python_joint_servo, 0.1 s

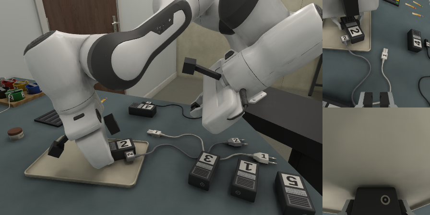R joints 19 65 -17 51 23 82 17, 772 -204 24, -30 8 -95, -24 -97 0, 45. L joints 44 29 4 106 104 6 86, 575 -107 123, 39 -61 -69, -67 -70 24, 9. Camera 889 221 341, -49 -75 -43, -83 55 -2
right.servo_j([0.330, 1.138, -0.295, 0.895, 0.395, 1.439, 0.292])
right.gripper.move(0.045)
left.servo_j([0.759, 0.513, 0.070, 1.856, 1.815, 0.108, 1.508])
left.gripper.move(0.009)

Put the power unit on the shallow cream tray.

right.servo_j([0.330, 1.139, -0.295, 0.892, 0.394, 1.441, 0.293])
right.gripper.move(0.058)
left.servo_j([0.759, 0.513, 0.070, 1.857, 1.817, 0.108, 1.507])
left.gripper.move(0.010)
